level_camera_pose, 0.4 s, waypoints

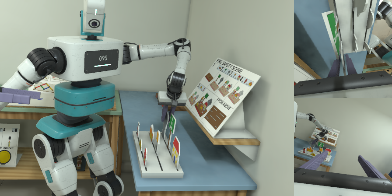R -336 295 855, 99 7 12, 14 -21 -97, 128. L 142 506 1325, -7 89 46, -99 0 -14, 22. Base. Camera 639, 3 29 96, 100 -9 0
R416574464599507512514479403128 L535627581493589546401500486022 B500500500

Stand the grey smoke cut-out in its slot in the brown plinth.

R416574464599507512513479403128 L535627581494589546401500487000
